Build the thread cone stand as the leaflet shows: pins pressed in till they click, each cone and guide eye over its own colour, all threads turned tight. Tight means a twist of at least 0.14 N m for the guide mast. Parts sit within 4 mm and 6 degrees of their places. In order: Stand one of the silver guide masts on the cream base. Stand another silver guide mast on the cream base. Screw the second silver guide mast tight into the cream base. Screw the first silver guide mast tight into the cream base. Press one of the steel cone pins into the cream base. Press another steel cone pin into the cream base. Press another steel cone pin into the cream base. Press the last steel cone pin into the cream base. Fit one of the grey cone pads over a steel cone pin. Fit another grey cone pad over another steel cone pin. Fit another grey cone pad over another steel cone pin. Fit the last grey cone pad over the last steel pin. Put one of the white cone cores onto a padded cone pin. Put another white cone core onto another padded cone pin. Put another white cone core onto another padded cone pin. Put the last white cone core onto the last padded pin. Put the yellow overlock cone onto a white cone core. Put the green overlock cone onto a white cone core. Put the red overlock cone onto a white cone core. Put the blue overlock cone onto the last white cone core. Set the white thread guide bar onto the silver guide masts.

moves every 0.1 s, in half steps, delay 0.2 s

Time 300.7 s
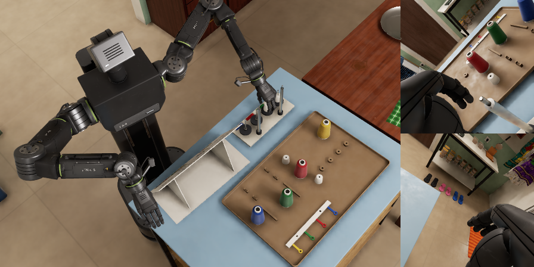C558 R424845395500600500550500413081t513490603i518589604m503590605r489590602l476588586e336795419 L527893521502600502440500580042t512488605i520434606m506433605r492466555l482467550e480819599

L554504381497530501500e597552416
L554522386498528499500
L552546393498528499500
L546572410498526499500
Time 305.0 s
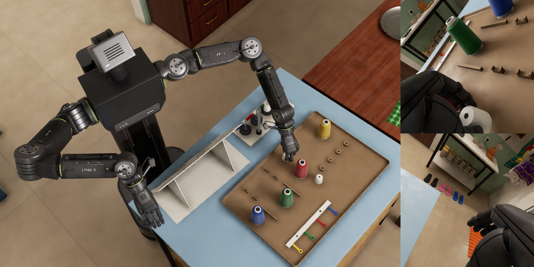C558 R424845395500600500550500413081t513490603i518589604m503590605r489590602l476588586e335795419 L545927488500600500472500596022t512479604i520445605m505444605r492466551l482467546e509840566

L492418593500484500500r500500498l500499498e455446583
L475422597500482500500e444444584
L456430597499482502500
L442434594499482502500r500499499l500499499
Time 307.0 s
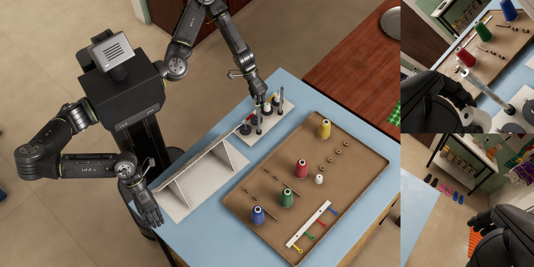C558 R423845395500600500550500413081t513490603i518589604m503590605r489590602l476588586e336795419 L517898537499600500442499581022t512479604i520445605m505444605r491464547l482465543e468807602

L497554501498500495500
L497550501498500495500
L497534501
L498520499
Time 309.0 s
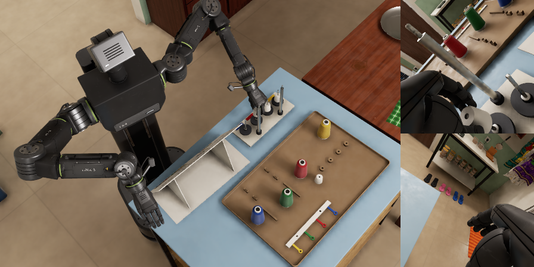C558 R424845395500600500550500413081t513490603i518589604m503590605r489590602l476588586e336795419 L517921538502600499442502581022t513479605i520445605m506444605r491464547l482465543e471831606

L496524501
hold
hold
hold
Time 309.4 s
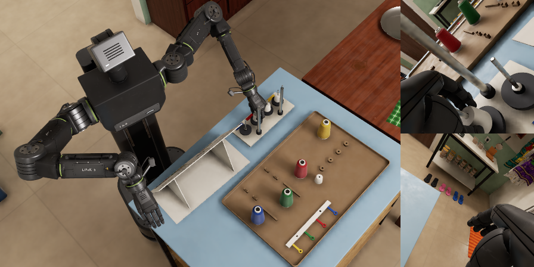C558 R424845395500600500550500413081t513490603i518589604m503590605r489590602l476588586e336795419 L517927537502600499442502581022t513479605i520445605m506444605r491464547l482465543e471837606

Lt500491498i499505499m500504499
L499498502t500497500i500502500m500501500
Lt500501500i500499500m500499500
Lt500501500i500499500m500499500
Lt500502500i500498500m500498500
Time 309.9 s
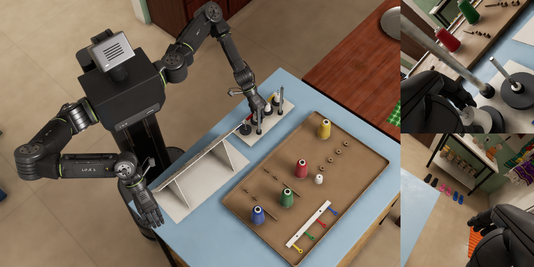C558 R423845395500600500550500413081t513490603i518589604m503590605r489590602l476588586e336795419 L517927537502600499442502581023t513480605i520445606m506444605r491464547l482465543e471837606

Lt500502500i500497500m500497500
Lt500505500i500493500m500494500r500500501l500501501
Lt500507500i500491500m500492500r501502503l500500502
Lr500501505l500501503
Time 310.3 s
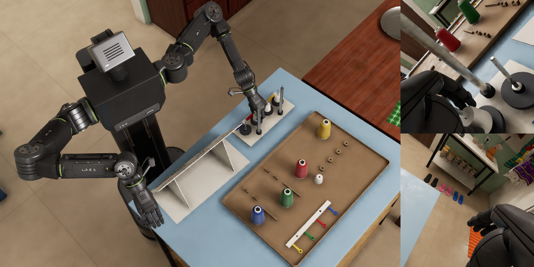C558 R424845395500600500550500413081t513490603i518589604m503590605r489590602l476588586e336795419 L517927538502600499442502581028t513482605i520442606m506441605r491464547l482465543e471836606

Lr500501503l501502503
Lr500500502l501502504
Lr500500502
Ll500500502
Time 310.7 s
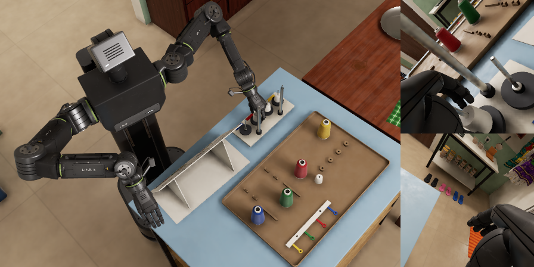C558 R424845395500600500550500413081t513490603i518589604m503590605r489590602l476588586e336795419 L517927538502600499442502581042t513488605i520434606m506434605r491466551l482467546e471837606

Lr500500502l500500502
L497494501t500499500r500500502
L497470501
L500442500e496454501
L512418490r500500501e504436495
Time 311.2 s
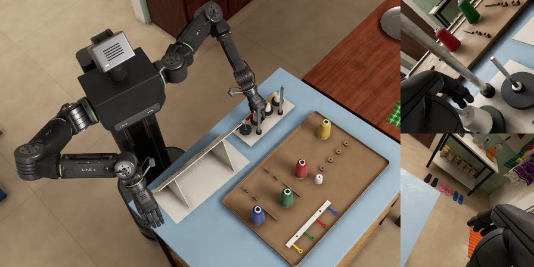C558 R424845395500600500550500413081t513490603i518589604m503590605r489590602l476588586e336795419 L517926538502600499442502581042t513488605i520434606m506434605r492466554l482467550e471835606

L529414474
L559440449500498500500
L584472428500496500500
L603496416
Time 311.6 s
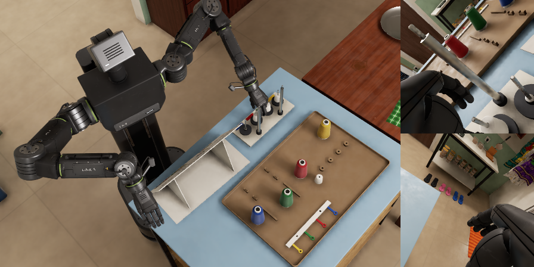C558 R423845395500600500550500413081t513490603i518589604m503590605r489590602l476588586e336795419 L520913535502600499442502581042t513488605i520434606m506434605r492466555l482467550e474825603

L608504414500494500500
L609504412500494500500
L609504412500492500500
L607502411
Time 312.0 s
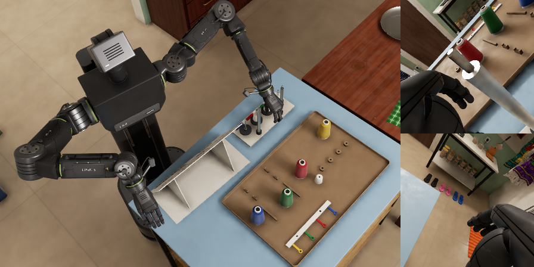C558 R424845395500600500550500413081t513490603i518589604m503590605r489590602l476588586e336795419 L538913521501600500440501580042t513488605i520434606m506434605r492466555l482467550e491830592

L608504409499494497500
L605504406499492497500
L601506403499492497500
L595506398501492498500
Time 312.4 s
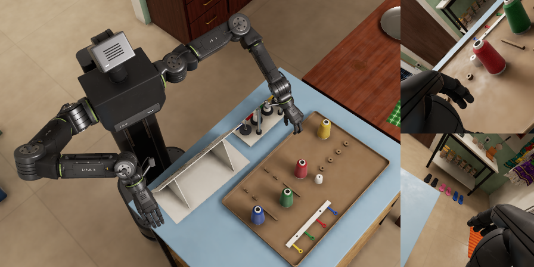C558 R423845395500600500550500413081t513490603i518589604m503590605r489590602l476588586e335795419 L556914506500600500437500578042t513488605i520434606m506434605r492466555l482467550e504835575

L588508392501494498500e543532365
L570510383501494498500e536534354
L550512374499494496500e524530351
L523514372499494496500
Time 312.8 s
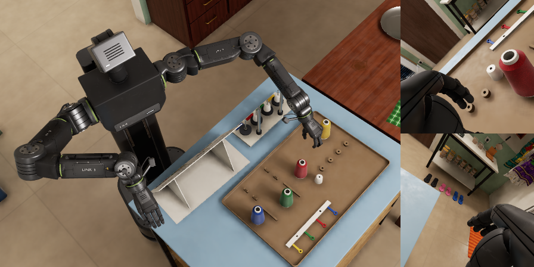C558 R424845395500600500550500413081t513490603i518589604m503590605r489590602l476588586e335795419 L573916488499600500434499575042t513488605i520434606m506434605r492466555l482467550e513841553

L504518378499494496500
L494526406
L491532437501496498500
L495526468
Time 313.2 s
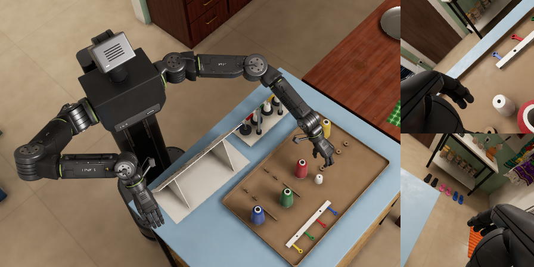C558 R424845395500600500550500413081t513490603i518589604m503590605r489590602l476588586e335795419 L577919467499600500431500573042t513488605i520434606m506434605r492466555l482467550e514846531

hold
hold
L497498501
hold
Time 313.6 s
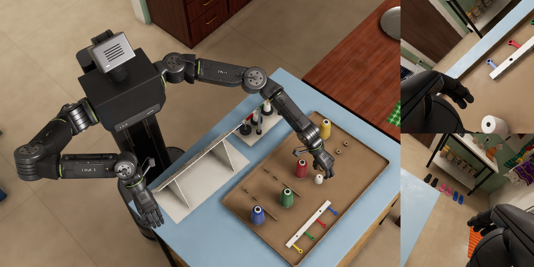C558 R424845395500600500550500413081t513490603i518589604m503590605r489590602l476588586e335795419 L577924461499600500430499572042t513488605i520434606m506434605r492466555l482467550e513849526

L496500501
L496512501
L496528501
L496544501
L494552500
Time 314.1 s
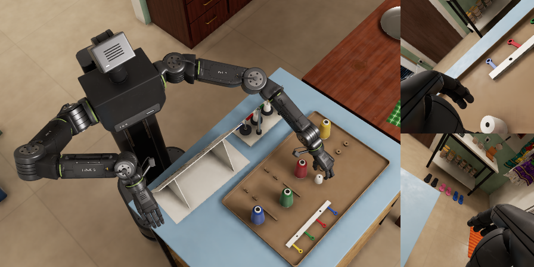C558 R423845395500600500550500413081t513490603i518589604m503590605r489590602l476588586e335795419 L577925461500600500430500572042t513488605i520434606m506434605r492466555l482467550e512851525

L496548501
L496538501
L496522501499500497500
hold
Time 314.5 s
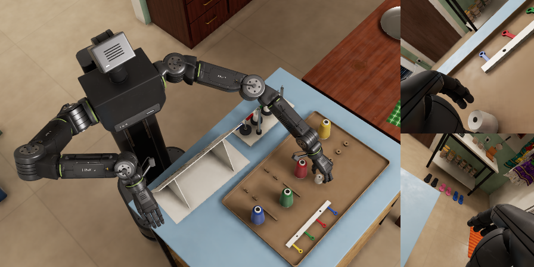C558 R424845395500600500550500413081t513490603i518589604m503590605r489590602l476588586e335795419 L577934460499600500430499572042t513488605i520434606m506434605r492466555l482467550e509858520

hold
hold
hold
hold
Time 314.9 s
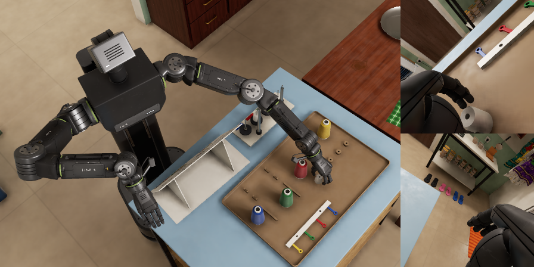C558 R424845395500600500550500413081t513490603i518589604m503590605r489590602l476588586e335795419 L577936461500600500430501572042t513488605i520434606m506434605r492466555l482467550e509859520

Lt500495500i500506500m500505500
hold
Lt500494500i500506500m500505500
Lt500494500i500506500m500505500
Lt500494500i500506500m500505500
Lt500494500i500506500m500505500
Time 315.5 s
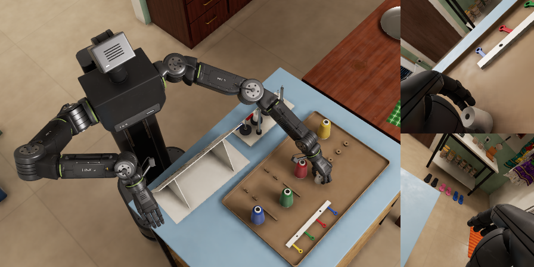C558 R424845395500600500550500413081t513490603i518589604m503590605r489590602l476588586e335795419 L577936460500600500430501572029t513482605i520441606m506439605r492466555l482467550e509859520

Lt500499499i500502499m500505500
Li499501499m500505500
Lt500493498i499504499m500502499
Lt501487497i499506499m499502498r500500498l500500499
